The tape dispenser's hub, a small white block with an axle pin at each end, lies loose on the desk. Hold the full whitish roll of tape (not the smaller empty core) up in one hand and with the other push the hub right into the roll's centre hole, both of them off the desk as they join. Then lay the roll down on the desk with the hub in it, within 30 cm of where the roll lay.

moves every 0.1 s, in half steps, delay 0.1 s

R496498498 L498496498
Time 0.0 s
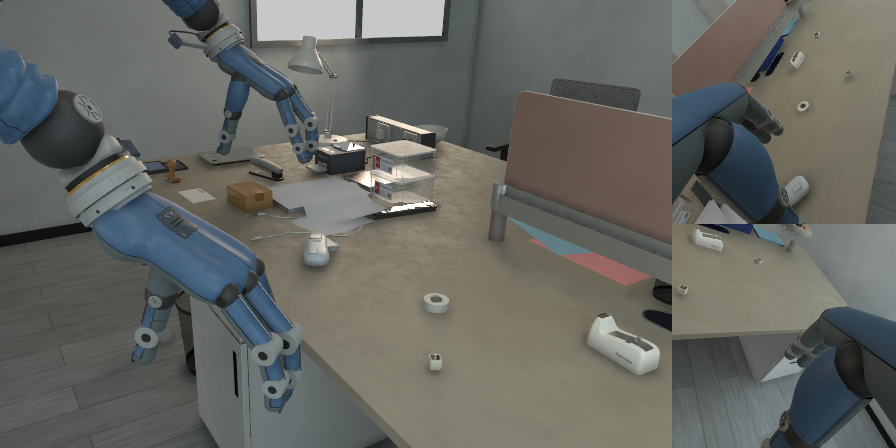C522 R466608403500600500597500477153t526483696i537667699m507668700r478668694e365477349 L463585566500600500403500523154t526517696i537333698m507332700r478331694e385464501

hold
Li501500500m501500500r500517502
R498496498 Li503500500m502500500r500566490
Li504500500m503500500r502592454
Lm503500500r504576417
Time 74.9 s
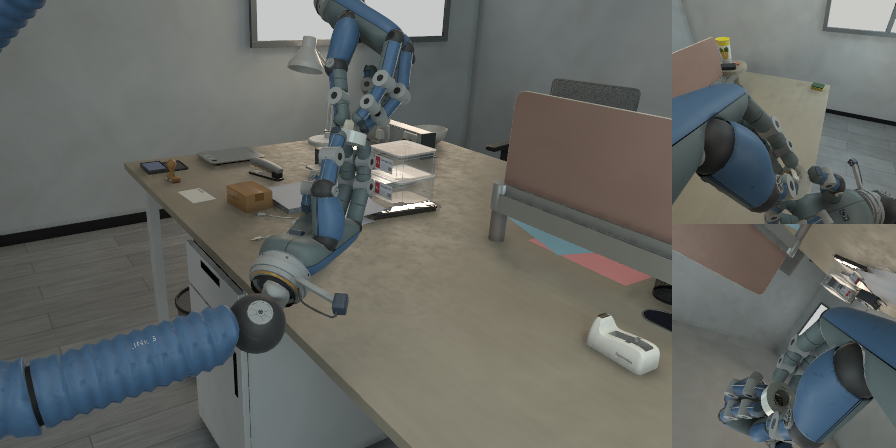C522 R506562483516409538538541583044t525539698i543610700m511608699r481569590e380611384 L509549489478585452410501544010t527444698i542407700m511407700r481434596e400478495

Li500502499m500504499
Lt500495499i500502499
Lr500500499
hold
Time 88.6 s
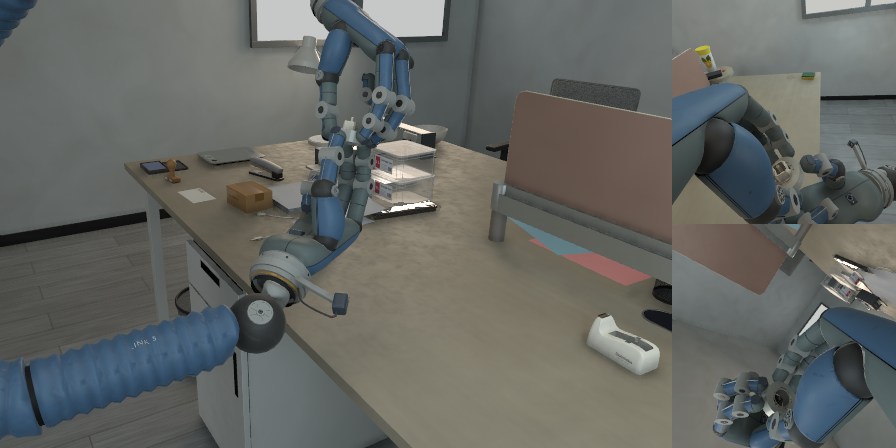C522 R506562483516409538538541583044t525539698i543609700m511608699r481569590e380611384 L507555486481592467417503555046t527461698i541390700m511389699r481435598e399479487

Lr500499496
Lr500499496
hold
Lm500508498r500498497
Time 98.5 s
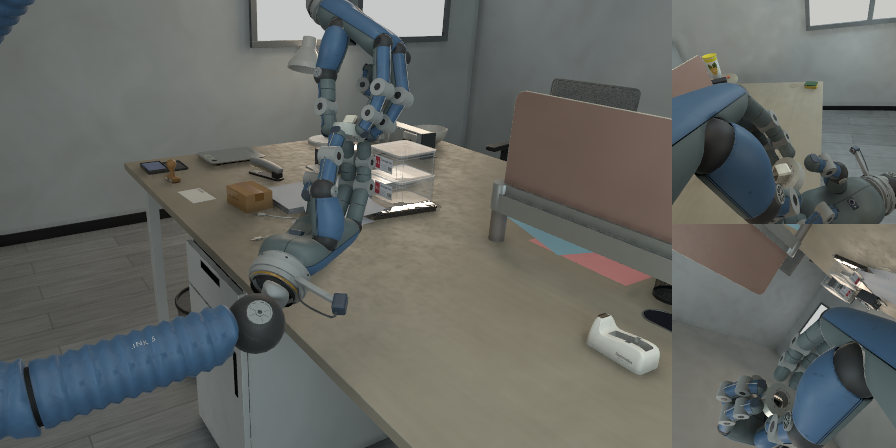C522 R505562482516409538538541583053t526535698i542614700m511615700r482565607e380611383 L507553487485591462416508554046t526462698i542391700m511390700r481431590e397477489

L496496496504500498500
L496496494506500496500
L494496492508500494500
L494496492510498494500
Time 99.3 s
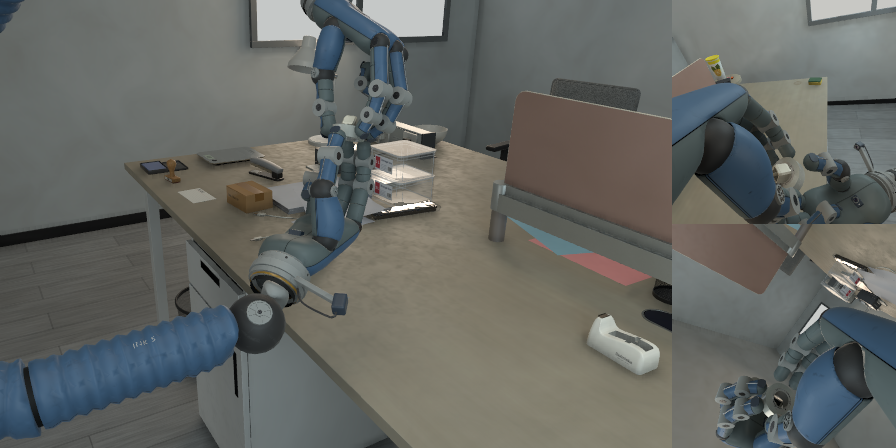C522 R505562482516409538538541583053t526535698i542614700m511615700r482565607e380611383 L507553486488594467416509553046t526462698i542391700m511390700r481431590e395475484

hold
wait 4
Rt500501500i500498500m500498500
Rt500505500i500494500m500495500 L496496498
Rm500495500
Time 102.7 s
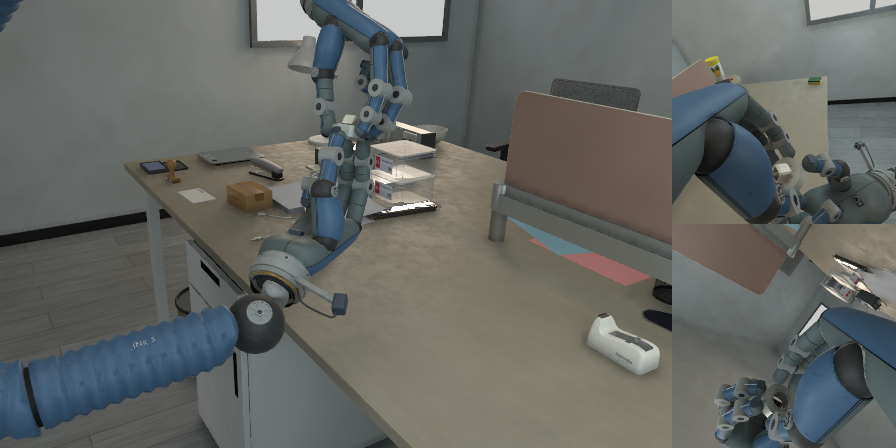C522 R505562482516409538538541583047t526537698i542610700m511611699r481567597e380611383 L507553486489594467416509554046t527462698i542391700m511390699r481431590e395475484

Rt501499500i500504500r500499502
Rm500501500r500499506
Rr500499507
Rr500499506
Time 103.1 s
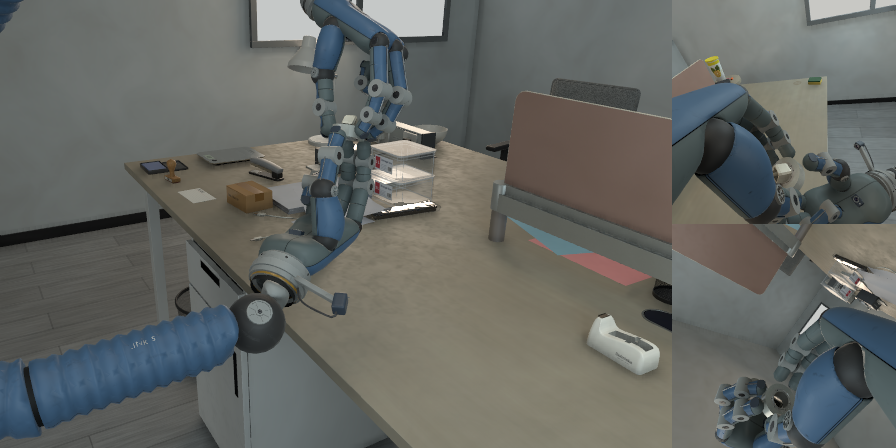C522 R505562482516409538538541583052t526535698i542614700m511614699r482566601e380611383 L507553486489594467416509554046t527462698i542391700m511390699r481431590e395475484

Rr500499504
hold
hold
hold
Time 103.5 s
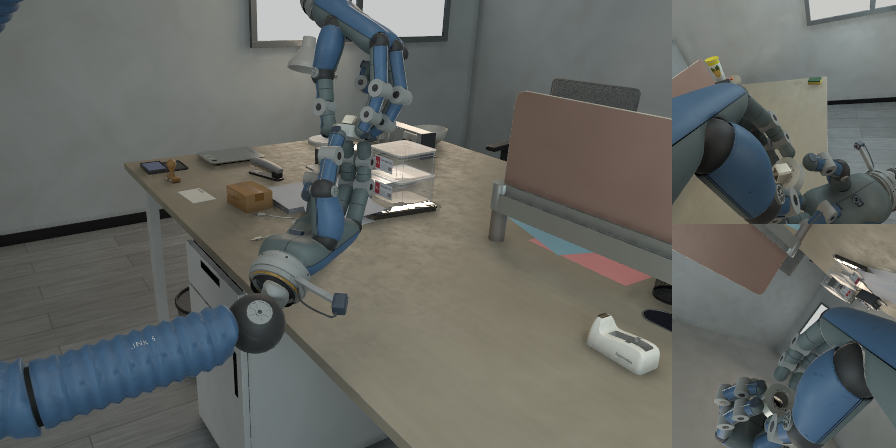C522 R505562482516409538538541583053t526535698i542614700m511614699r482564606e380611383 L507553486489594467416509554046t527462698i542391700m511390699r481431590e395475484

hold
L498498498
hold
L498500498498500502500
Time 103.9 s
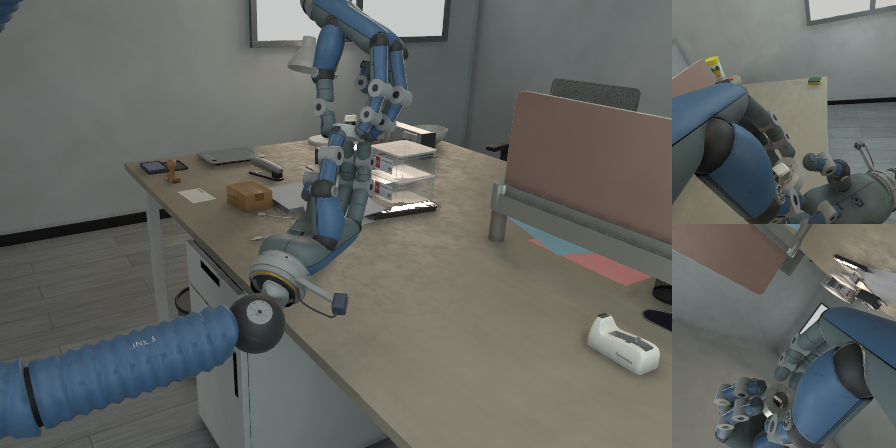C522 R505562482516409538538541583053t526535698i542614700m511614699r482564606e380611383 L507553486489594467416509554046t527462698i542391700m511390699r481431590e395475484

hold
hold
L496498498
hold
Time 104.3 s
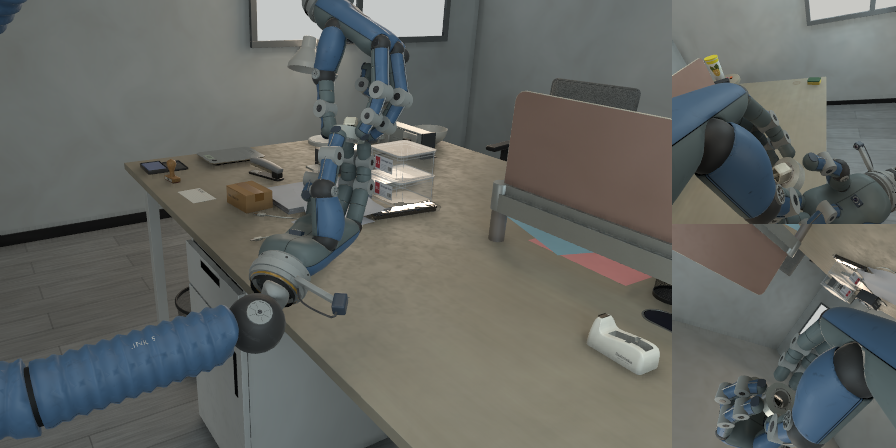C522 R505562482516409538538541583053t526535698i542614700m511614699r482564606e380611383 L507553486488593466416508554046t527462698i542391700m511390699r481431590e395476485

L496496498
hold
hold
hold
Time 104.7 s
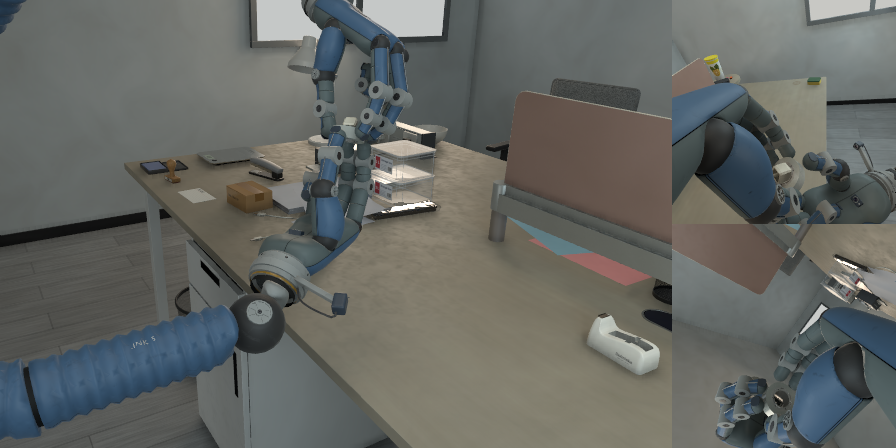C522 R505562482516409538538541583053t526535698i542614700m511614699r482564606e380611383 L507553486488593466416508554046t527462698i542391700m511390699r481431590e395476485

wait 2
Rt500501500i500499500
Rt500504499i500497499m500498499r500500498
Rt500501500i500499500m501500500r500500501
Rt500503500i500498500m500499500r500500499
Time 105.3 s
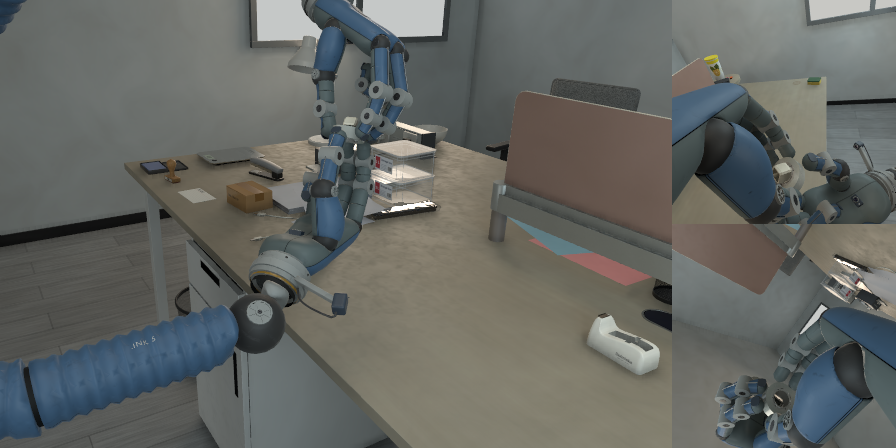C522 R505562482516409538538541583049t527537697i542613699m511613699r482564605e380611383 L507553486488593466416508554046t527462698i542391700m511390699r481431590e395476485

Rt500504500i500498500m500498500r500500495
Rr500500495
Rt500505499i500497499r500500495
Rm500497499r500501495
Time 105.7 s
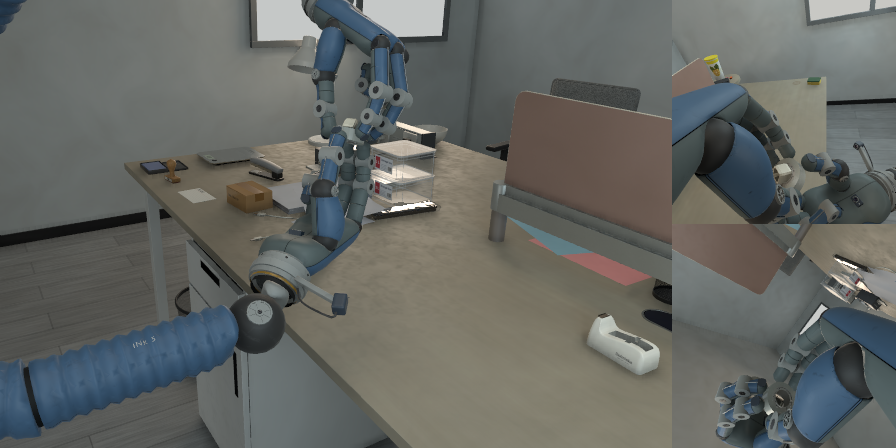C522 R505562482516409538538541583047t527538698i542612700m511612699r482564601e380611383 L507553486488593466416508554046t527462698i542391700m511390700r481431590e395476485

Rm500497500
Rr500501496
Rm500498500r500501496
Rr500501497
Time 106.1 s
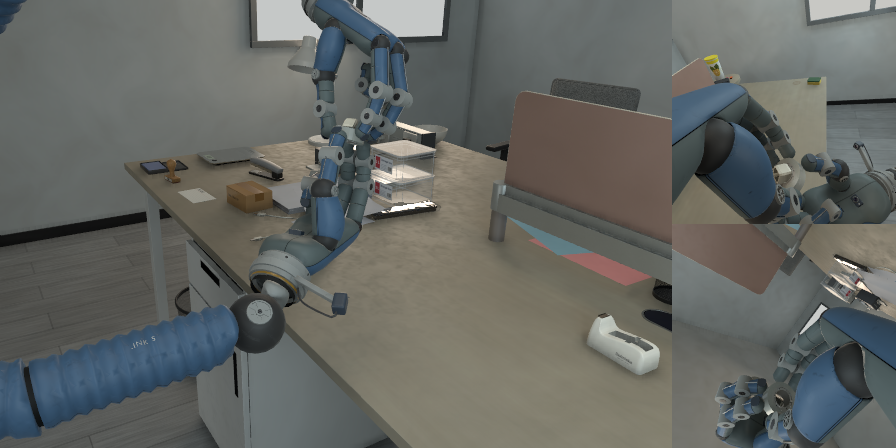C522 R505562482516409538538541583047t527539698i542611699m511612699r482566595e380611383 L507553486488593466416508554046t527462698i542391700m511390700r481431590e395476485

Rr500502498
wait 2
L496494498500498498500
L496494500500498494500
L494492500500496492500
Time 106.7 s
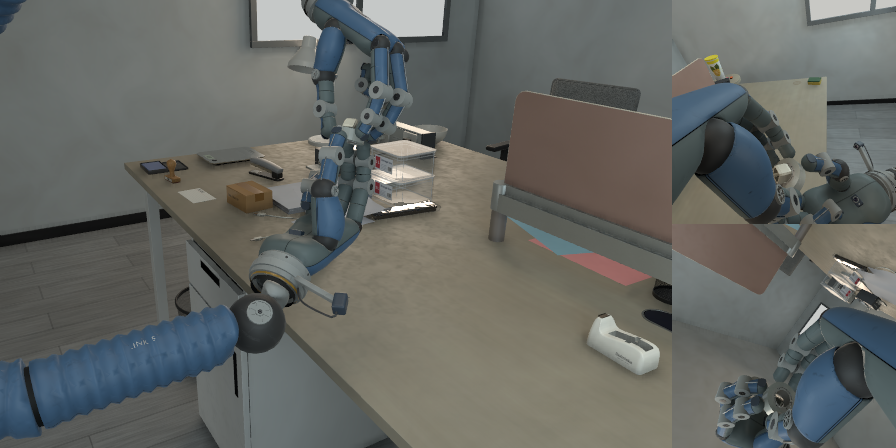C522 R505562482516409538538541583047t527539698i542611699m511612699r482568593e380611383 L507553486488593466416509553046t527462698i542391700m511390700r481431590e395476485

L494490500500496492500e500498504
L494492500502498492500e502500506
L494492500502498494500
hold
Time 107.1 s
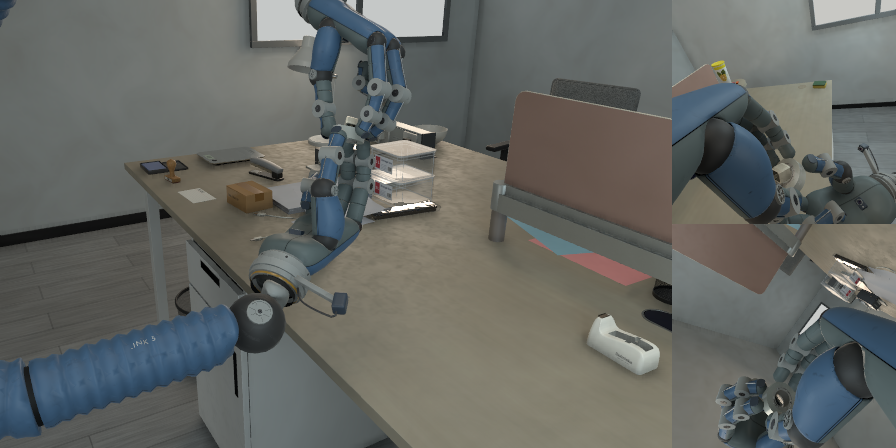C522 R505562482516409538538541583046t526539698i542611699m511612700r482568593e380611384 L507553486493594466415513552046t527462698i542391700m511390700r481431590e393473484

hold
hold
hold
Rt501503500i499498500
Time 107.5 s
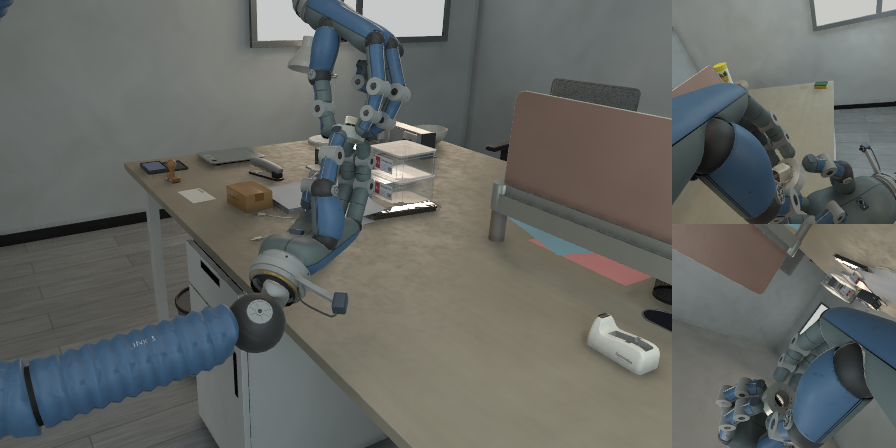C522 R505562482516409538538541583046t526539698i542611699m511612700r482568593e380611384 L507553486494594466415513552046t527462698i542391700m511390700r481431590e392473483

Rt501502500i499499500r500499502
Rm500499499r500499503
Rt501502500i500499500r500499504
Rr500499504
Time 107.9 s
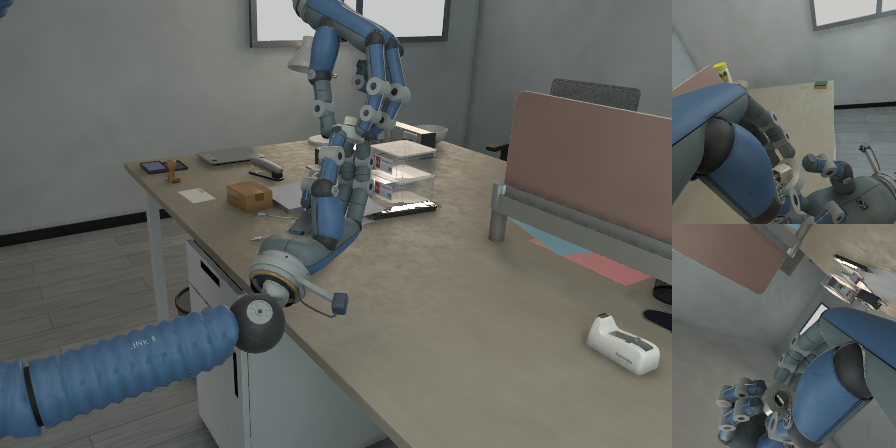C522 R505562482516409538538541583047t527538698i541611699m511612699r482567595e380611384 L507553486494594466415513552046t527462698i542391700m511390700r481431590e392473483

Rt500501500r500499503
Rr500499503
hold
Rr500500502
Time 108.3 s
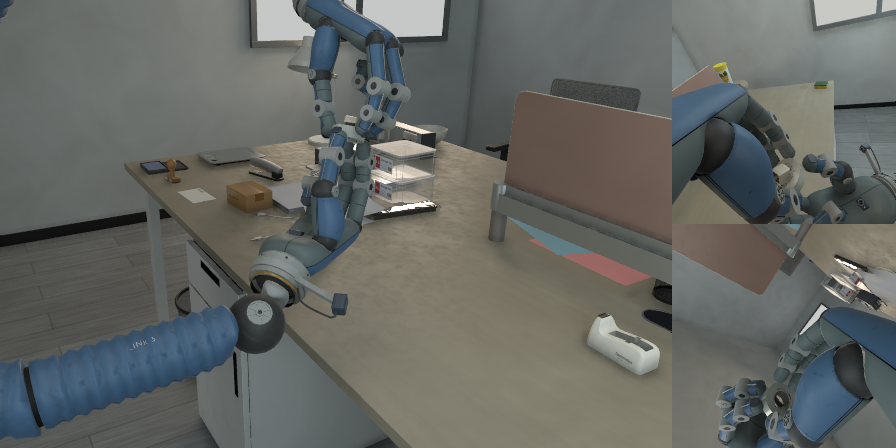C522 R505562482516409538538541583047t527538698i542611700m511612699r482566599e380611383 L507553487494594466415513552046t527462698i542391700m511390700r481431590e392473483

hold
Rm500500501r500500501
Rt500503499m500499500 Lt500491498i499503499m500505498
Rr500500498 Lt500492499m500505499
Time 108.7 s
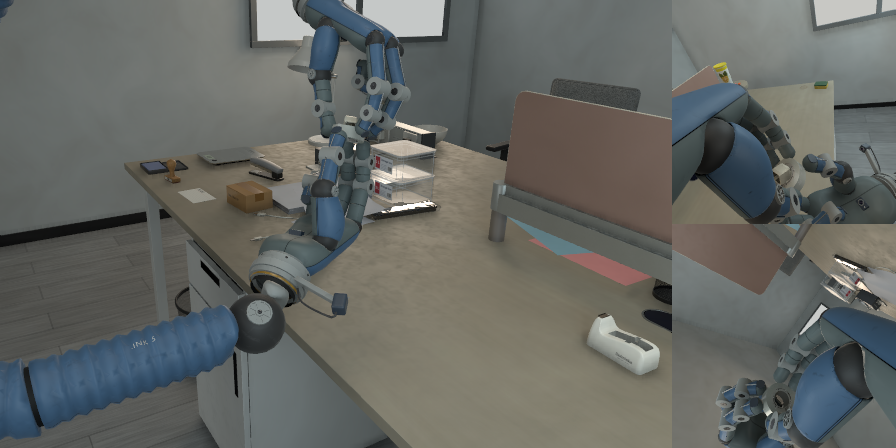C522 R505562482516409538538541583047t527539698i542611700m511612699r482566601e380611383 L507553487494594467415513552046t527462698i542391700m511390700r481431590e392473483

Ri500498500m500498500r500501497 Lt500493499i499502500m500504499r500500501
Rm500498500r500501497 Lt500497499i500499500m500500499r500502507
Lt500502500i500495500m500496500r500503512
Rr500500499 Lt500504500i500495500m500495500r500500511
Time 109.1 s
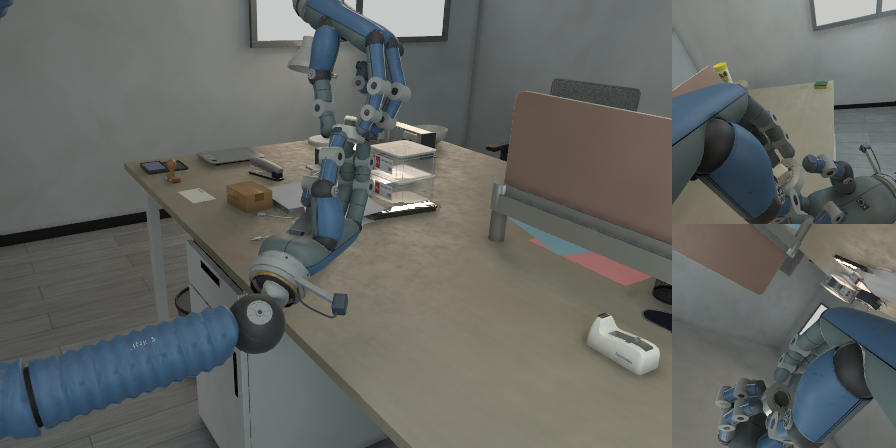C522 R505562482516409538538541583046t527539697i542611700m511611700r482566598e380611383 L507552487494594467415513552047t527462698i542389700m511389699r481433595e392473483

Rr500500499 Lt500504500i500496500m500495500r500501509
Rt500503500 Lm500498500r500502505
hold
hold
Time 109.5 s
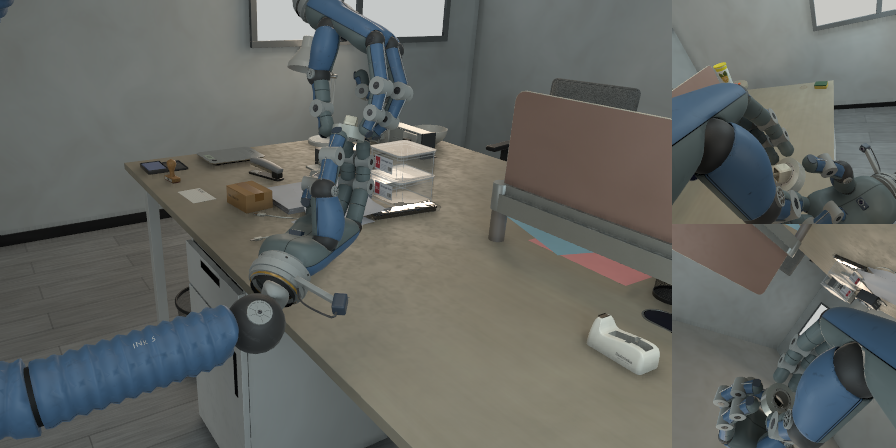C522 R505562482516409538538541583045t526539698i542611700m511611699r482566597e380611383 L507553487494594467415513552056t527466698i542384700m511384699r481435606e392473483

Ri500498500
hold
hold
Rt500502500r500500501
